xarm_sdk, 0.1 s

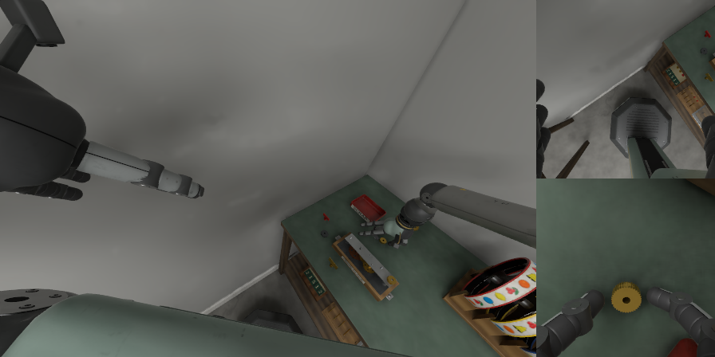R 516 -422 21, 0 0 -100, 36 93 0, 35, tips 0 -27 145, 23 92 138, 0 26 146, -23 94 136. L 244 194 594, 42 0 -91, 0 -100 0, 126, tips 0 76 145, 23 -74 147, 0 -74 147, -23 -74 147. Base. Camera 131 11 752, 66 10 -74, 15 -99 0
right.set_servo_cartesian([515.7, -421.7, 21.0, 179.8, -0.2, 158.8])
right.set_gripper_position(238)
right.move_thumb(0.0, -27.2, 145.0)
right.move_index(23.0, 92.4, 137.7)
right.move_middle(0.0, 25.8, 146.4)
right.move_ring(-23.0, 94.3, 136.3)
left.set_servo_cartesian([243.6, 193.9, 593.5, -179.9, -24.9, 0.2])
left.set_gripper_position(850)
left.move_thumb(0.0, 75.7, 144.9)
left.move_index(23.0, -74.1, 146.5)
left.move_middle(0.0, -74.1, 146.5)
left.move_ring(-23.0, -74.1, 146.5)
base.move(0.0, 0.0, 0.0)

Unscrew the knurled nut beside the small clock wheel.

right.set_servo_cartesian([510.3, -420.2, 35.9, 179.8, -0.3, 155.3])
right.set_gripper_position(242)
right.move_thumb(0.0, -28.5, 144.9)
right.move_index(23.0, 102.3, 129.7)
right.move_middle(0.0, 25.6, 146.3)
right.move_ring(-23.0, 102.3, 130.3)
left.set_servo_cartesian([243.4, 193.8, 593.6, -179.9, -24.8, 0.2])
